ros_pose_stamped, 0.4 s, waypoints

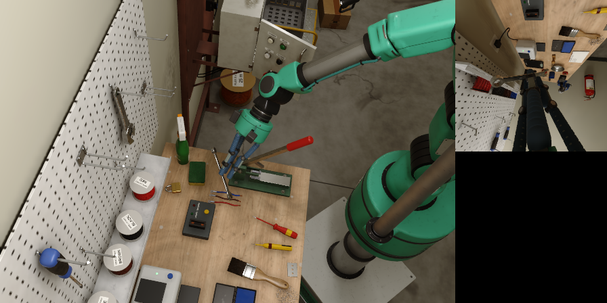R 360 565 377, -19 66 -73, -22 -75 -62, 17. Camera -106 970 1500, 40 -34 -85, -57 -82 7
pose: {position: {x: 0.3599, y: 0.5646, z: 0.3770}, orientation: {x: -0.926, y: 0.071, z: 0.130, w: 0.347}}
gripper: {position: 0.0165}

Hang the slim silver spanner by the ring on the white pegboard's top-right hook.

pose: {position: {x: 0.3955, y: 0.5496, z: 0.4791}, orientation: {x: -0.943, y: -0.020, z: -0.089, w: 0.321}}
gripper: {position: 0.0089}
